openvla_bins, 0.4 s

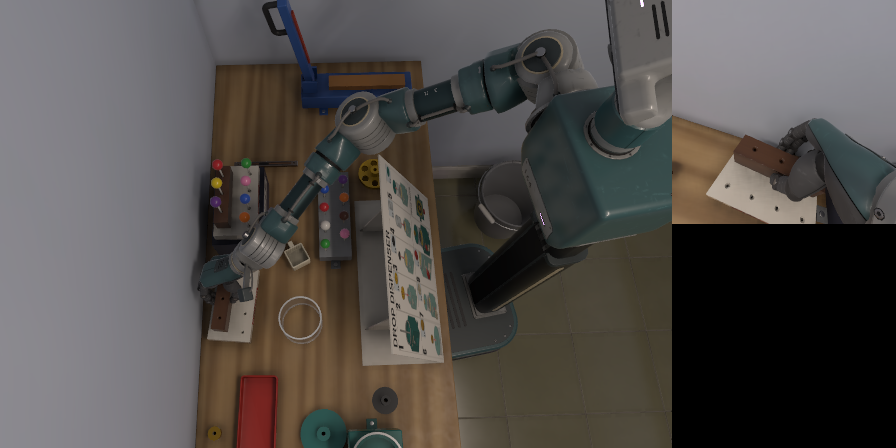R -262 171 1192, -4 63 78, -100 -8 1, 27, tips 15 24 124, 24 65 125, 6 65 125, -10 43 56, -22 42 51. Camera 1268, 1 -34 -94

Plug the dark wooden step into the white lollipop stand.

122 130 137 129 125 127 31 128 128 128 128 128 128 128 128 128 128 128 128 128 128 128
